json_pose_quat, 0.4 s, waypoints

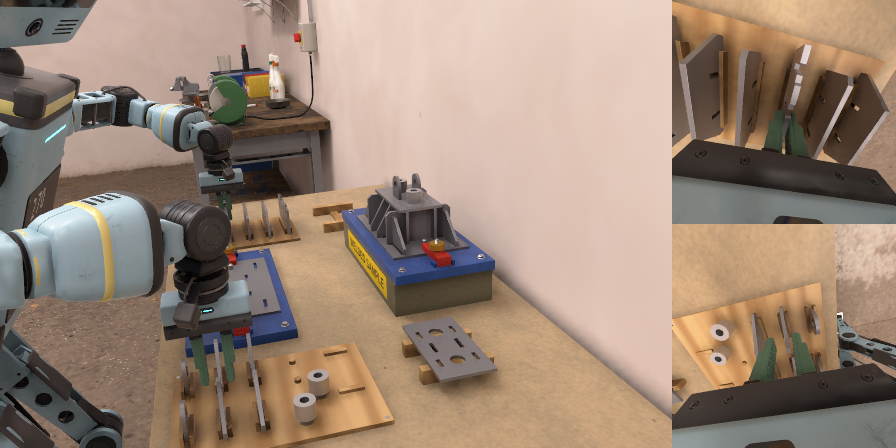R 382 -432 93, 0 0 -100, -100 1 0, 23. L 439 382 57, 0 0 -100, -100 1 0, 6. Base. Camera 411 -1134 536, 20 92 -33, 97 -24 -7
{"right": {"position": [0.382, -0.432, 0.093], "rotation": [0.001, 0.704, -0.711, 0.001], "gripper": 0.023}, "left": {"position": [0.439, 0.382, 0.057], "rotation": [0.001, 0.705, -0.710, 0.000], "gripper": 0.006}, "base": [0.000, 0.000, 0.000]}

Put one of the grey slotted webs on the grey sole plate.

{"left": {"position": [0.440, 0.361, 0.107], "rotation": [0.000, 0.704, -0.710, 0.002], "gripper": 0.000}}
